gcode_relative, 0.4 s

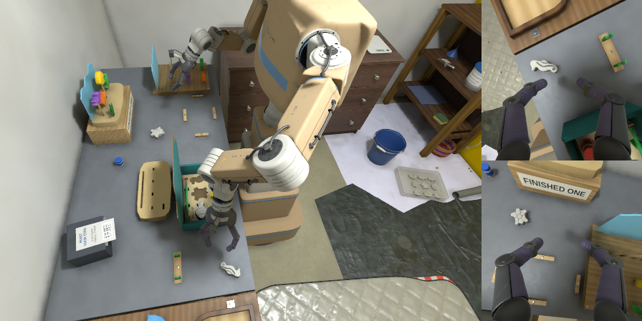R 443 -197 170, 59 1 -81, 13 -99 8, 60, tips 0 -39 146, 0 38 147. L 324 522 87, 11 45 -89, 93 -37 -7, 48, tips 0 33 146, 0 -32 146. Base. Camera 361 814 926, -15 -58 -80, -98 17 7

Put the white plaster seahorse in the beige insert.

T1 G91 G1 X0.0 Y0.0 Z0.0 A0.0 B0.0 C0.0 S60.1
T2 G91 G1 X-9.1 Y21.1 Z-7.6 A-0.3 B-5.3 C22.1 S47.9
